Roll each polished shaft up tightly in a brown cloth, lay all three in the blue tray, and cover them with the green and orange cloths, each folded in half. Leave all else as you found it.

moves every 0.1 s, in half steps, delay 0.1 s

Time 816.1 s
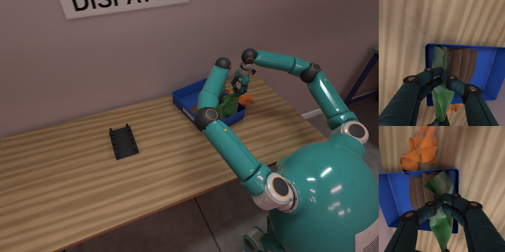C547 R567694498492599513555515418000t500492646i512508646m488507647e644652481 L535695477492599513445485582000t500506646i512494647m488494647e520649398

R488510519503498503500 L487510518
R489510522503500503500 L486510519502500501500
R488508519503500503500 L486508519503498503500
R488506516503500503500 L488508516503500503500
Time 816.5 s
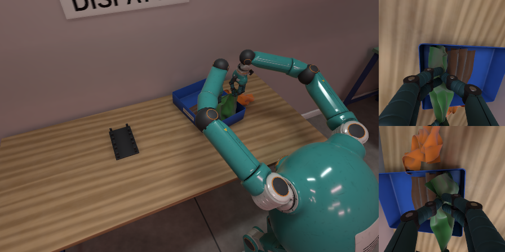C547 R565697503490598514556517419000t500492646i512508646m488507647e642655480 L532698481491599514445483582000t500506646i512494647m488494647e521651400

R491506516503500503500 L490506515503500503500
R492508515503500503500 L489506512503500503500
R494506513503500503500e496496499 L489506512504500501500
R492504512504500501500 L492506512
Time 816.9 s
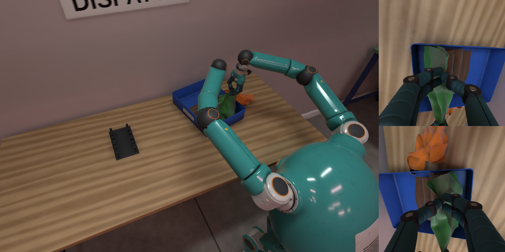C547 R563699506488598516555520419000t500492646i512508646m488507647e641655480 L530699484489598516445480581000t500506646i512494647m488494647e521652401

R495502509 L495504509502500501500
R496502507502500501500 L495502506502500501500
R499502504 L497502503502500501500
hold
